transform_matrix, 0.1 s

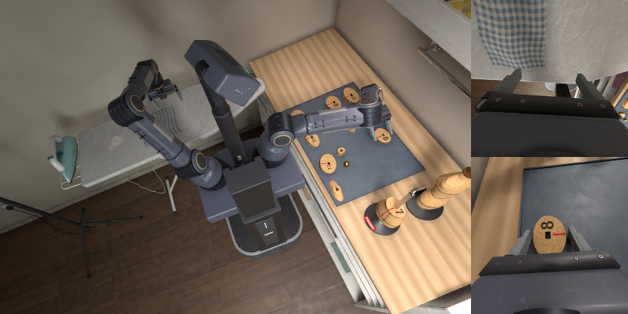R -8 -701 24, -77 -2 -64, -3 100 0, 74. L 442 221 302, 0 0 -100, 0 -100 0, 110. Base. Camera -507 -2 1260, 48 1 -87, -31 -93 -19
right matrix: -0.640 -0.028 -0.768 -0.008 -0.019 1.000 -0.021 -0.701 0.768 0.001 -0.640 0.024; gripper: 0.074
left matrix: 1.000 0.000 -0.002 0.442 0.000 -1.000 0.002 0.221 -0.002 -0.002 -1.000 0.302; gripper: 0.110
base: 0.000 0.000 0.000

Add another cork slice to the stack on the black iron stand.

right matrix: -0.639 -0.037 -0.768 -0.008 -0.025 0.999 -0.027 -0.701 0.769 0.002 -0.640 0.024; gripper: 0.056
left matrix: 1.000 0.000 -0.001 0.442 0.000 -1.000 0.001 0.221 -0.001 -0.001 -1.000 0.302
